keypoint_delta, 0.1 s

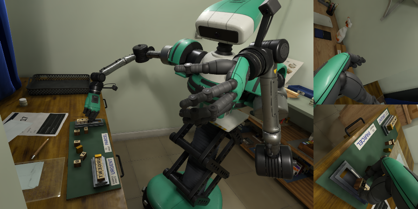R -288 557 865, -38 92 9, 35 23 -91, 13, tips 15 26 124, 15 61 126, 7 45 63, -10 42 56, -22 42 51. L 63 118 324, -97 26 3, -4 -25 97, 96, tips 15 12 123, 21 -106 124, 4 -106 125, -13 -107 122, -28 -104 102. Base. Camera 1364, 5 45 89, 99 -12 0

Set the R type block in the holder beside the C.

R495500509511509471502500494t501516496i502486495m500500500r500500500l501499501 L500500500 B500500500
